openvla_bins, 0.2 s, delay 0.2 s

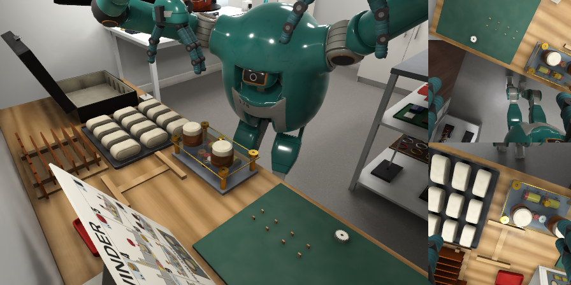R -99 -202 695, 1 82 57, 88 27 -40, 126, tips 0 -75 146, 12 74 147, -12 74 147. L 189 -165 447, 1 82 57, -88 -27 40, 126, tips 0 75 145, 12 -74 147, -12 -74 147. Base. Camera 1291, -1 -82 -57

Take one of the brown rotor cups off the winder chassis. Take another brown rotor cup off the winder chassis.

128 128 128 128 128 128 255 128 128 128 128 128 128 128 128 128 128 128 128 128 128 128 255 128 128 128 128 128 128 128 128 128 136 125 130
